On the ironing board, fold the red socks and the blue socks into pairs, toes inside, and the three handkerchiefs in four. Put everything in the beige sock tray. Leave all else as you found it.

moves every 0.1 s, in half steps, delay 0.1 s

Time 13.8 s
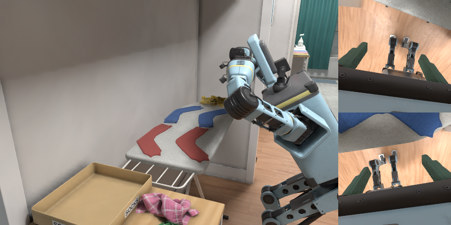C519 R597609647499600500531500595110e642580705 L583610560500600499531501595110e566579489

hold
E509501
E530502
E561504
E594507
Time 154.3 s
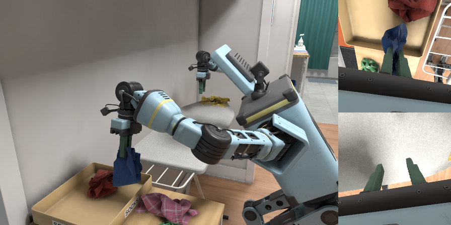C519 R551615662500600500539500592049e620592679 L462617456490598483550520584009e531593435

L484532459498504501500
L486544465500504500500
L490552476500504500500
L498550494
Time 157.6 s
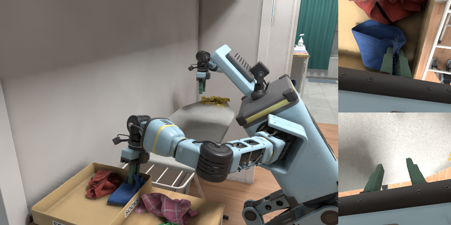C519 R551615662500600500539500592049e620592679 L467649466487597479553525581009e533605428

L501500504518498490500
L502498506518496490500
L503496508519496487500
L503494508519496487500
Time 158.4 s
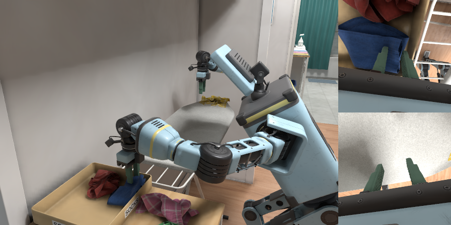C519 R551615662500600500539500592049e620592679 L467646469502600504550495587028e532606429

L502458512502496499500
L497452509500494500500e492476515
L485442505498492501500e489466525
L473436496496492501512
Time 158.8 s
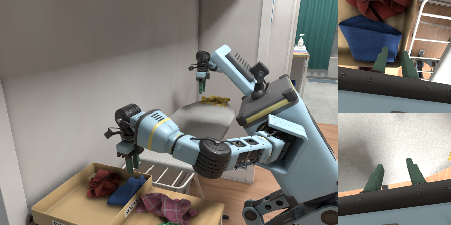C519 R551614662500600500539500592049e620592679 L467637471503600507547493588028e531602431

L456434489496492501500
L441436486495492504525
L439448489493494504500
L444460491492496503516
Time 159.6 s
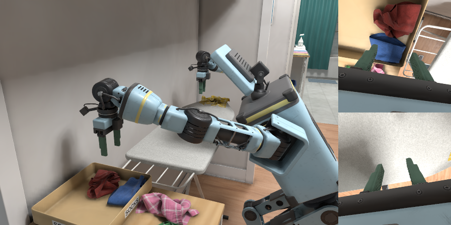C519 R551615662500600500539500592049e620592679 L449616468501600501538499592070e520588462

hold
L492512496499500504500
L487524494499498509503
L482538491499496511500
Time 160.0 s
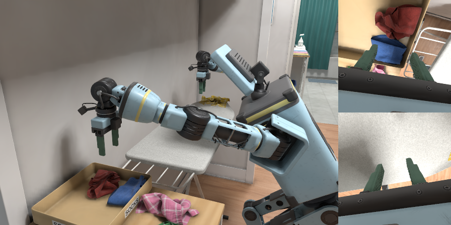C519 R551615662500600500539500592049e620592679 L447616468500600501538499592070e520588463

L477550487499494515500
L470560485498494520500
L467564484499492522504e512532447
L470562485500492519500e513528458
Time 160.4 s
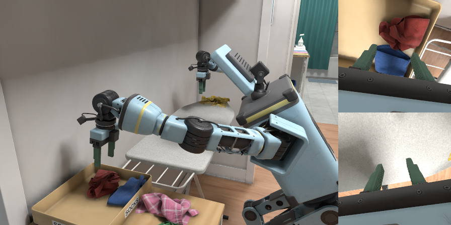C519 R551615662500600500539500592049e620592679 L442627465488599499535505594073e521595452

L475554487499494517500
L480540490500496513500
L487526494501498508500
L492514496
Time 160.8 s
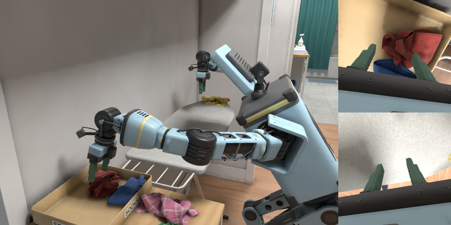C519 R551615662500600500539500592049e620592679 L436639462476597497529510595077e523601444

L497504499499500503500
hold
hold
L499510503504500499500
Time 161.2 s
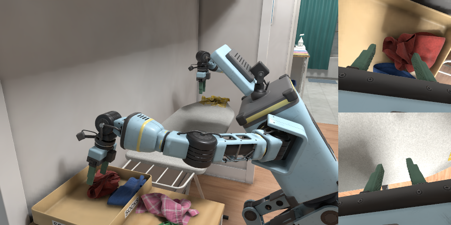C519 R551615662500600500539500592049e620592679 L435641462473596497529511595077e523602443

L497522503508500497500
L496536506509502497500
L494542506511504496500
L494538506511502496500
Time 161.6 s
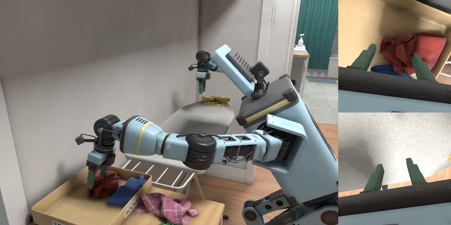C519 R551615662500600500539500592049e620592679 L435644462474597500529507595077e523604443

L496526506508502497500
L499514503
L500506500502500499500
L499500498
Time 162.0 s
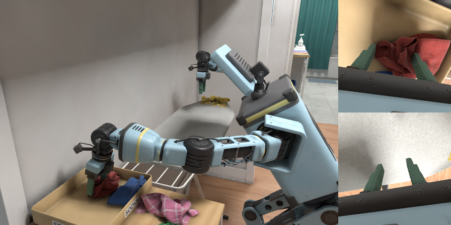C519 R551615662500600500539500592049e620592679 L434652463477597508531500595077e522607444

hold
hold
hold
L502500506498500501491
L503500509498500501481
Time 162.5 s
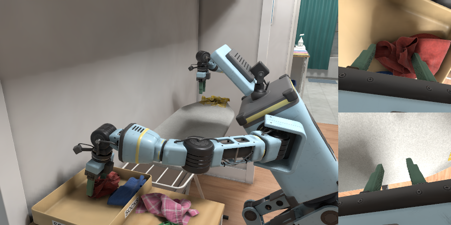C519 R551615662500600500539500592049e620592679 L434652463477597508531499595077e522608445

L503500509
L503500508498500501491
L501500510
L501502510500500500490
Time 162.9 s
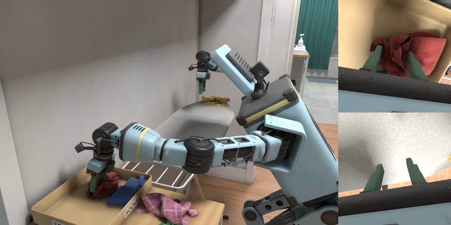C519 R551615662500600500539500592049e620592679 L435651465477597507531501595049e522607444

L504502511
L503500509499500498490
L503500509
L503500509500500500490
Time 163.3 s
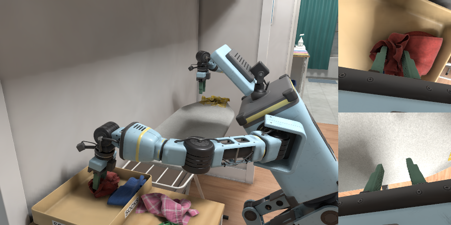C519 R551615662500600500539500592049e620592679 L435652467477597507531501595029e522607444

L503500509
L503500509500500500491
L503502509
L503502509500500500494
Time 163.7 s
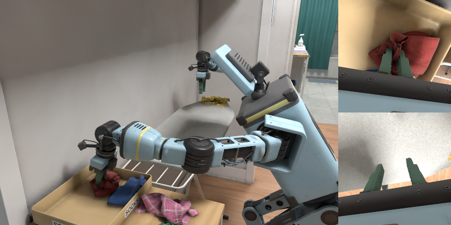C519 R551615662500600500539500592049e620592679 L436651470477597507531501595011e522607444

L503500509502500499489e501492497
L503500509
L502500506500500500500
hold
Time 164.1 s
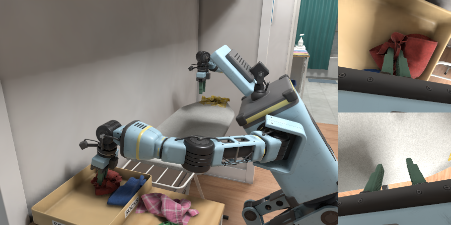C519 R551615662500600500539500592049e619592679 L437652472477597507531500595007e522607444

hold
L501494502
L501484504
L504472507
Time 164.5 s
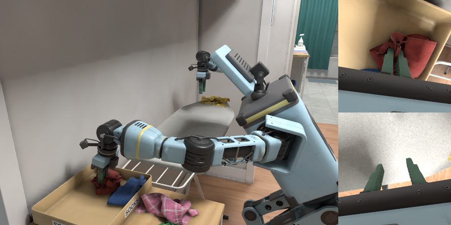C519 R551614662500600500539500592049e619592679 L437651472477597507531500595007e522606444

L504466507
L504462507
L504462507
L504470507
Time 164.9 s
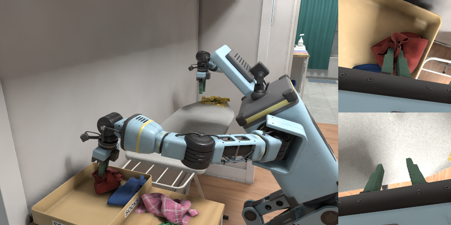C519 R551615662500600500539500592049e619592679 L438644474477597507531500595007e522604445

L504480505
L503490501
hold
hold
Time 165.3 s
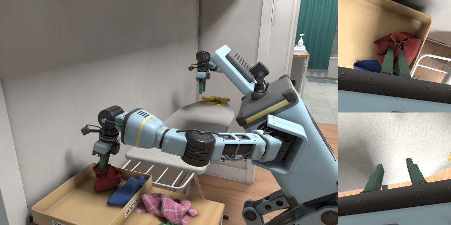C519 R551615662500600500539500592049e619592679 L438639475477597507531500595007e522602446

hold
hold
L500486500501500502500
L499470498
L501456496501500504500
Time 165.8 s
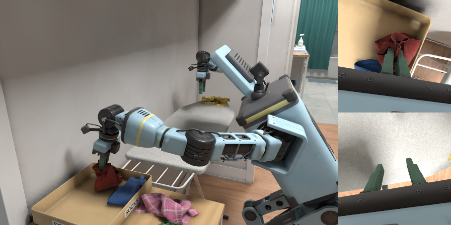C519 R551615662500600500539500592049e619592679 L438637474476597508531500595007e522601446

L503446495502500506500
L506434492502500506500
L510420492502500506500e512466498
L518414498506502506500e515458493
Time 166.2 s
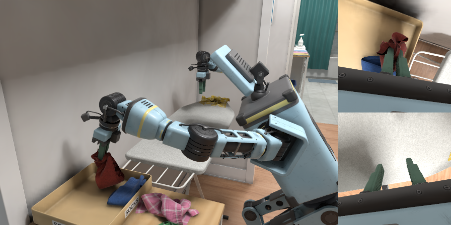C519 R551615662500600500539500592049e619592679 L439624473473596509531500595007e523597445

L526412502510504505500
L535418503511504503500
L541426509513504502500
L542440511511504503500
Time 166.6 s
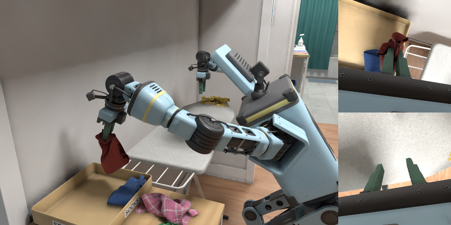C519 R551615662500600500539500592049e620592679 L445605474470594517533494594007e527589443

L539452510509502501500
L531464511508502499500
L522476509506502500500
L512488504
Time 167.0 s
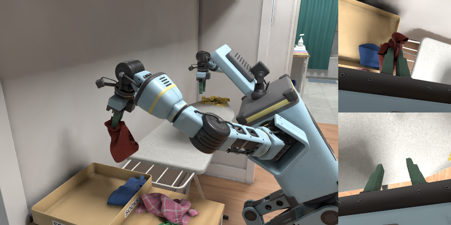C519 R551615662500600500539500592049e620592679 L453595476469592524535488593007e530587440

hold
L500500500
hold
hold
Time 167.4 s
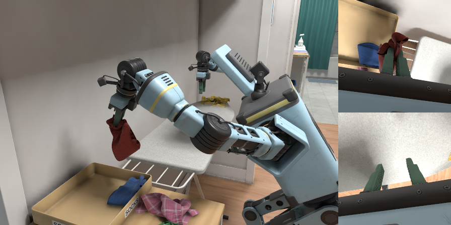C519 R551615662500600500539500592049e620592679 L454594476469592525535487593007e531587439

hold
hold
hold
hold
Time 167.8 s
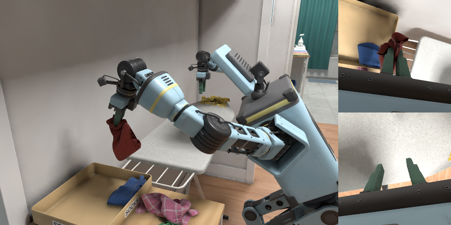C519 R551615662500600500539500592049e620592679 L454594476469592525535487593007e531587439

hold
hold
hold
L509500508
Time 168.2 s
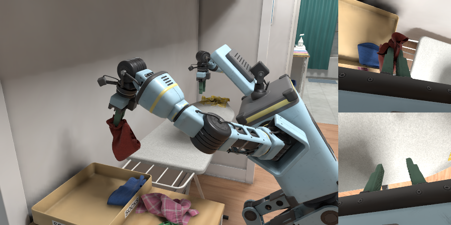C519 R551615662500600500539500592049e620592679 L454594476469592525535487593007e531587439

L516500518499500498500
L520500521
L521500525501502496500
L523502526
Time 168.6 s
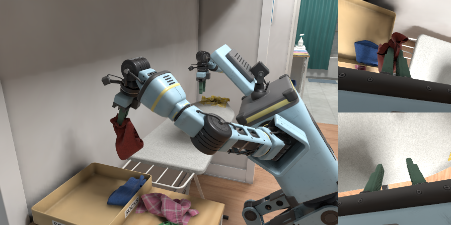C519 R551615662500600500539500592049e620592679 L458594480470592524535487593007e531587438

L527502529499500496500e505494496
L532500532499500496500
L536500539499500496500
L538502544500500494500
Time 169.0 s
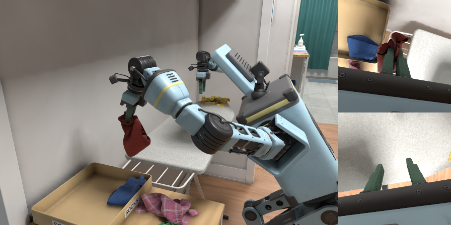C519 R551614662500600500539500592049e620592679 L464595487472593523535487593007e532586438

L539504548499500492500
L546504554497502492500
L549504559498502494500e499488511
L551504565497500492500
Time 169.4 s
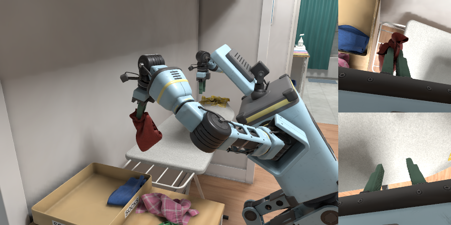C519 R551615662500600500539500592049e620592679 L473595498477595522535487593007e531586439

L553504569499500492500
L555504575499500492500
L556506578499500490500
L557506582497500491500e487480544
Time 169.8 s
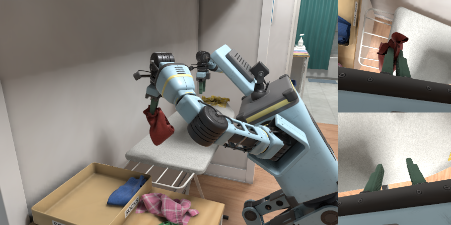C519 R551614662500600500539500592049e620592679 L485596514482596521533486593007e529583444

L556508585497502492500e489478548
L555508589500502494500e488480553
L553510590500500494500e488482559
L553512590498500494500e488484565
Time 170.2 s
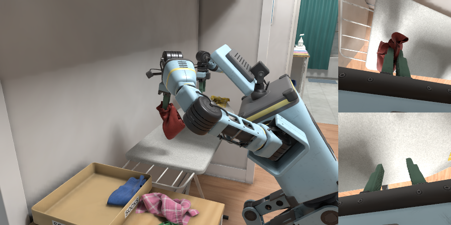C519 R551614662500600500539500592049e620592679 L498598533488597519533486593007e526579455

L551514588498500494500e491486566
L548516585500500494500e493488566
L543518578500500494500e496490563
L539518571500500494500
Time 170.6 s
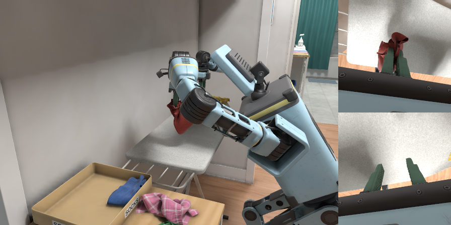C519 R551615662500600500539500592049e619592679 L509601552492598517532486594007e524575470

L534518564
L529518556499500496500
L525518549499500496500
L520520542
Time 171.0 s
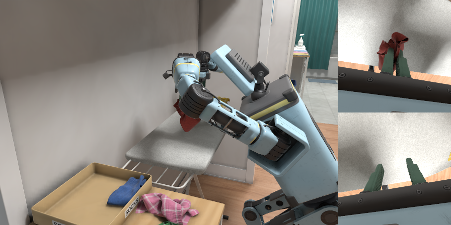C519 R551615662500600500539500592049e619592679 L516606566495599516532486594007e524575482

L518522536
L514526529
L510530524e499504517
L510530522
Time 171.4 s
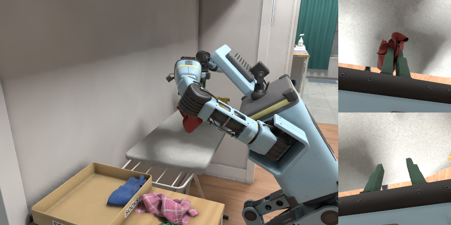C519 R551615662500600500539500592049e619592679 L519610573496599516532486594007e523576489

L510526518
L508526516
L506522513
L503512508
